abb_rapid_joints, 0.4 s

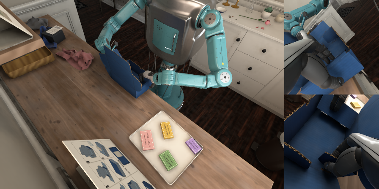R joints 57 24 -51 88 71 -82 -31, 482 -84 828, -15 -12 -98, 18 97 -15, 0, tips 17 39 123, 17 51 122, 4 51 122. L joints 43 45 -44 107 92 -66 -51, 426 123 856, 1 -21 -98, -1 98 -21, 52, tips 15 -15 124, 21 -82 125, 4 -82 125. Torso joints 268. Base. Camera 910 531 1575, -45 -41 -80, -70 71 3
T_ROB_R: MoveAbsJ [56.9,24.5,-51.4,87.6,71.2,-82.1,-30.7], vmax, fine, tool0;
T_ROB_R: g_MoveTo 0.0;
T_ROB_R: Set_thumb [16.6,39.4,122.6];
T_ROB_R: Set_index [17.3,51.0,122.1];
T_ROB_R: Set_middle [4.2,50.7,121.5];
T_ROB_L: MoveAbsJ [43.4,44.8,-43.6,107.1,92.0,-66.1,-50.7], vmax, fine, tool0;
T_ROB_L: g_MoveTo 51.8;
T_ROB_L: Set_thumb [15.1,-15.3,124.4];
T_ROB_L: Set_index [21.1,-81.8,125.2];
T_ROB_L: Set_middle [4.3,-82.4,125.1];
Set_torso [268.4];
Set_base [0.0,0.0,0.0];

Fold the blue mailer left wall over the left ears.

T_ROB_R: MoveAbsJ [56.3,24.1,-51.9,85.7,71.1,-81.7,-32.1], vmax, fine, tool0;
T_ROB_R: Set_thumb [19.3,65.6,110.2];
T_ROB_R: Set_index [19.9,36.9,115.6];
T_ROB_R: Set_middle [4.5,47.7,120.0];
T_ROB_L: MoveAbsJ [47.1,42.7,-46.8,105.4,87.3,-69.6,-47.3], vmax, fine, tool0;
T_ROB_L: g_MoveTo 47.5;
T_ROB_L: Set_thumb [15.1,-20.6,124.6];
T_ROB_L: Set_index [20.9,-80.7,125.4];
T_ROB_L: Set_middle [3.3,-82.5,125.2];
Set_torso [267.6];
